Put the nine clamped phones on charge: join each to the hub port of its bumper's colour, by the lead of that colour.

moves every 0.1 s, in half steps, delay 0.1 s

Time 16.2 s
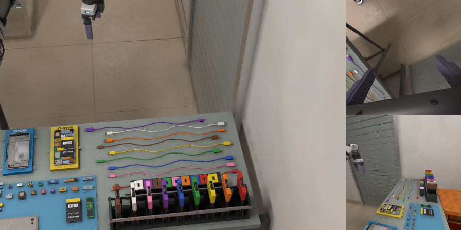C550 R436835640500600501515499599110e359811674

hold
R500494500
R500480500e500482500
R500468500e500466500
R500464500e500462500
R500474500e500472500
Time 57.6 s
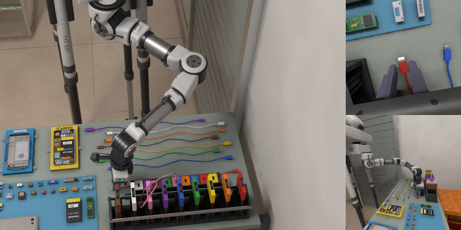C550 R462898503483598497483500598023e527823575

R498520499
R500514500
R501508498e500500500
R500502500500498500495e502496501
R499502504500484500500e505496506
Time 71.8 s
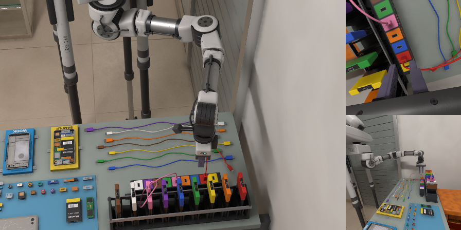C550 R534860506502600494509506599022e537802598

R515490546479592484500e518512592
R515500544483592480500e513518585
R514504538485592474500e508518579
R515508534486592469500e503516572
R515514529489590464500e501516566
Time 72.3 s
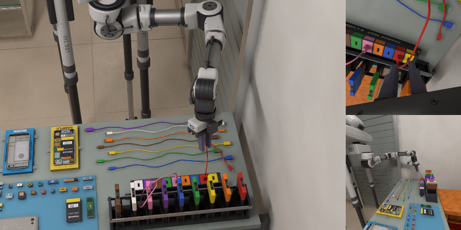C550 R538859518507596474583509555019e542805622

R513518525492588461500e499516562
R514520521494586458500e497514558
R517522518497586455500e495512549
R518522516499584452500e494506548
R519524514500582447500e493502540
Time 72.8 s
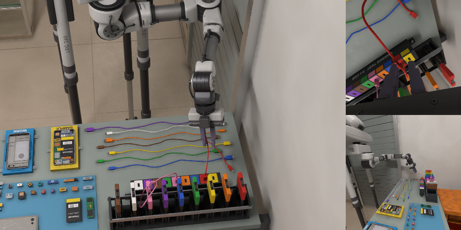C550 R543864524516590459593473476019e542809638

R519526514503580447500e492498537
R520526513505578444500e492490534
R523526510506576442500
R523526510509574439500
R524528511510572437500
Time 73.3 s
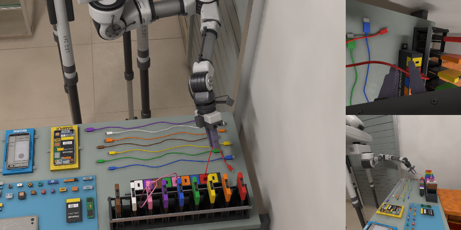C550 R548871528526581447529441425019e540808647

R524530511514570435500
R526530509515568434500e495474506
R526530509516566432500
R527534511519562432500
R526536509519556434500
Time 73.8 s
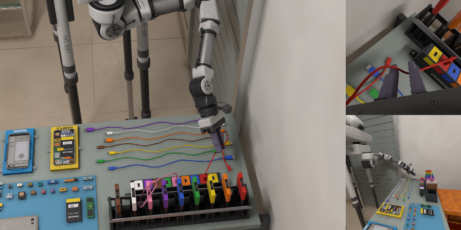C550 R555879530535569437444462427019e538803650

R524538511517548440500
R520542510514534455500
R514548511509518474500
R512542511504506488500
R512524511504498495500
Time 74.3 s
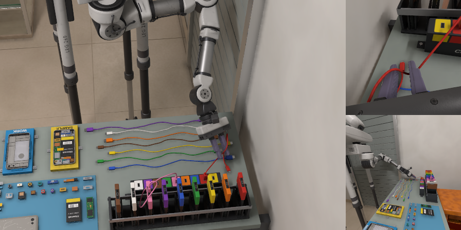C550 R558889530538561431413498451020e539808649

hold
hold
hold
hold
hold
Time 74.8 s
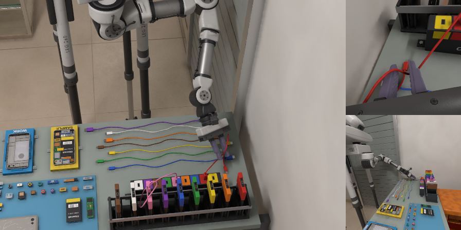C550 R558891530539560430413499451020e539811650

hold
hold
hold
hold
hold
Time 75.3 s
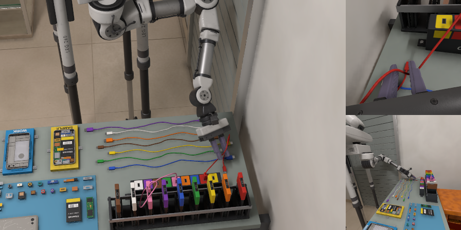C550 R558891530539560430413499451020e539811650

hold
hold
hold
hold
hold
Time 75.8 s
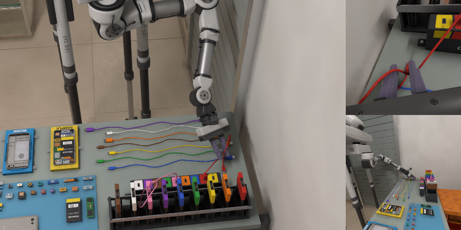C550 R558891530539561431413499451020e539811650

hold
hold
hold
hold
hold
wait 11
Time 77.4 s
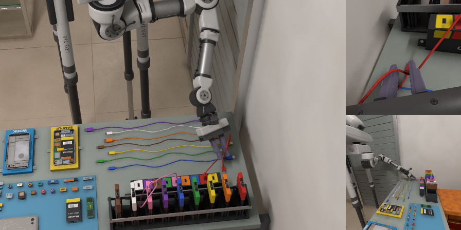C550 R558891531539561431413499451020e539811650

Re498514506
R510506510e495536524
Re491552528
R513506510e489554527
Re488558523
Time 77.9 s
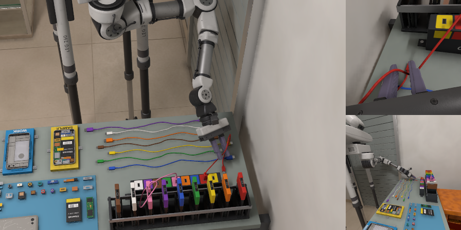C550 R558891531539561431413499451020e538818654

R508506509503496500540e485560524
R501500498503496500540e492542507
R491494486503496500540e504514485
R487490478503498500540e508504476
R485490476502500501534
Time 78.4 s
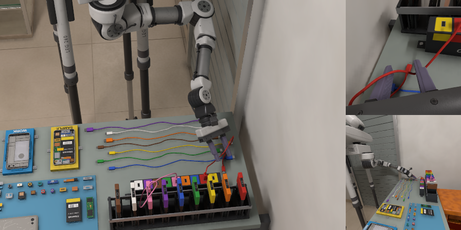C550 R557890529540561432414500449045e536830657

R490494483
R492494484
R492490494504500501500
R489486504509500504500
R485482516516500509500
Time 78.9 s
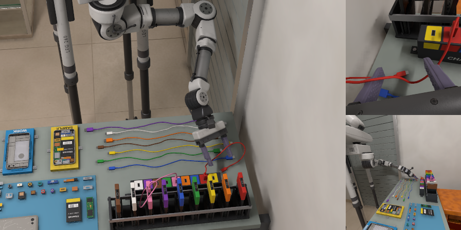C550 R554887525539563433414500450072e538829652

R481478526522500514500
R479474534525500517500
R478474536528500516500
R480476530525500514500
R483480525519500512500
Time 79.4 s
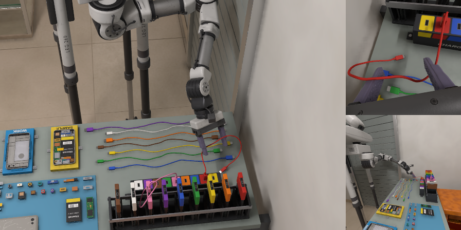C550 R549881533531580449414500449072e539806649

R491488516511500508500
hold
R500500500
hold
hold
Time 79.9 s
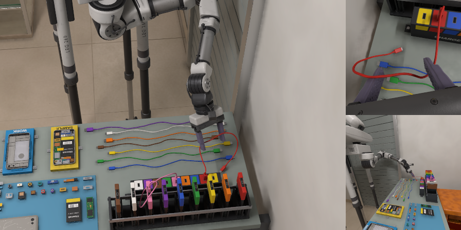C550 R548878535527585455414500449072e538798647

R504498501502488501500
R508494499503474502500
R509488494505466504500
R511484496506464505500
R511478498508464506500
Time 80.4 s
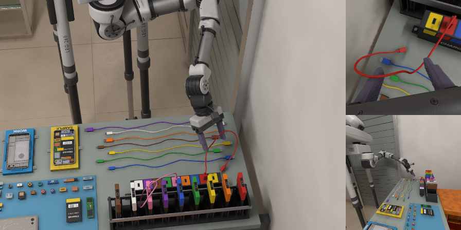C550 R549876535533587463426499433072e539798643

R510472500508464506500
R507464500507464508500
R506458499507468508500
R506452502507472508500
R505450504504476508500
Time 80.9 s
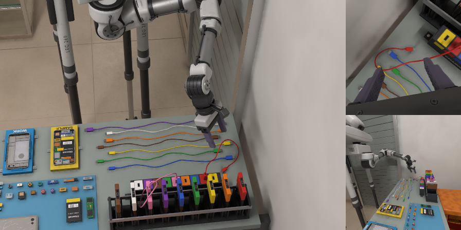C550 R551867535537591480451500413072e539792635

R503448502502484507500
R500452503502490504500e497490498
R499460502502492501500e500500500
R500472500e503508500
R501486498500498500500
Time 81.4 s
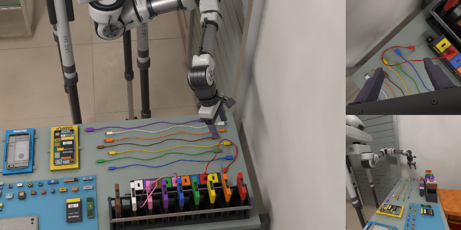C550 R551854535535593486463500407072e538789633

hold
R500500500
hold
R500496500499498502460
R501480498496488502460
R501468498491474506460
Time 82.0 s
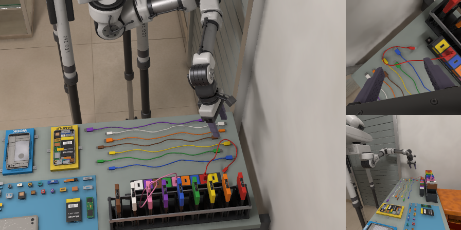C550 R552852535535593486465499406072e538789633

R501482496483450512500
R502502494476428519460e502508497
R503516492472416521465
R502522491472412521500
R502524491473410522500e508524493
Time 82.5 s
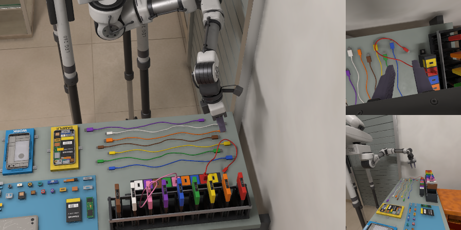C550 R552851534529595486525478406032e539790633

R502526491473408522500e506520492
R500526493476408522500e506522492
R500526493478408523500e506526492
R502526491479406524500e505522494
R502528491480406523500
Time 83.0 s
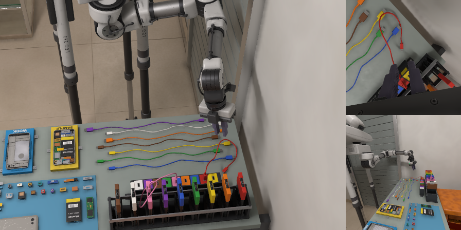C550 R552858531521597485590475466019e541797631

R503526492482406524500
R503528492483406525500e505526494
R503528492486406525500e503518492
R502528491486408525500e504524495
R503526492488406526500e504526495
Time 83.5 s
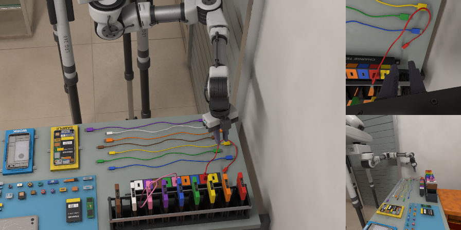C550 R553866529513598484585497552019e542804629

R506526492491406526500e503526492
R506528492492406527500e503526490
R508530493495406529500e502526494
R509528494497406530500e502522491
R510528493499408532500e501524488
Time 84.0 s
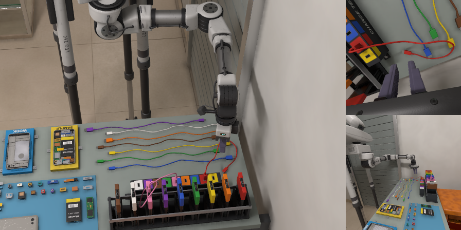C550 R555873527502599483511516598019e543811627

R512530494501408531500e501524488
R513532492504410531500e500526490
R512534494505418529500e501526486
R511538496505432526500e500524490
R505542496504456518500e499528492
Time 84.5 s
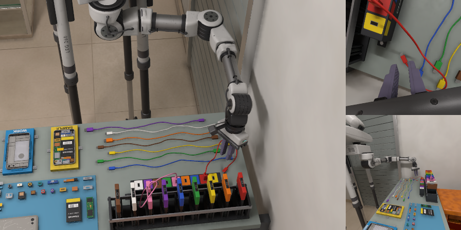C550 R558882525488598482432505573019e543818624

R502542497504478508500e498528493
R500528500500492503500e500514497
R502510501500498500500e499506504
Re499500504
hold
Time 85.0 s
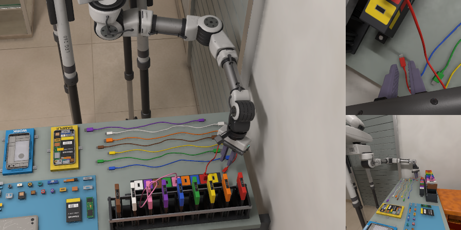C550 R559889525485597481421500562019e542823623

R498502499
R498512496
R498522493
R497528490
R499532492
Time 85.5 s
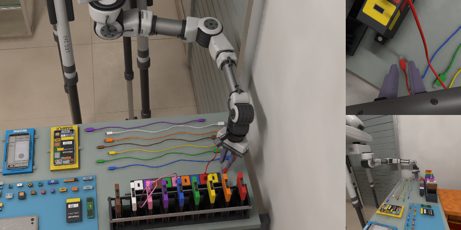C550 R558893524485597481421500562019e542824622

R499532494500502500500
R498528496
R500520497e499504494
R500514500
R500506500
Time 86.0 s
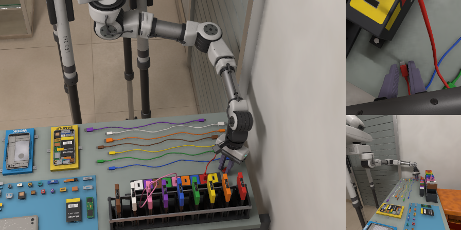C550 R558900523485597481422500563019e542828620

R500502500500496500495
R501500498500484500500
R501500498500472500500
R501500498500464500500
R503500500500462500500
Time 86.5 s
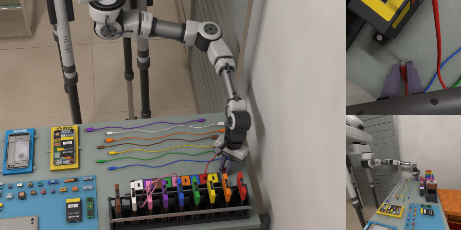C550 R558900523488597479414500550014e542828621

R503500500500464500500e502488511
R503498500500464500500
R503498500500464500500
R501500498499466502500
R500500500488478503500
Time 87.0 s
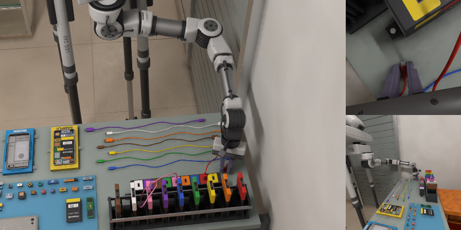C550 R559900522496597476402500518014e542826623

R500498500475492503500
R502496501470500503500e492530557
R500496500469500501500
R500496500468500503500
R500496503468500503500
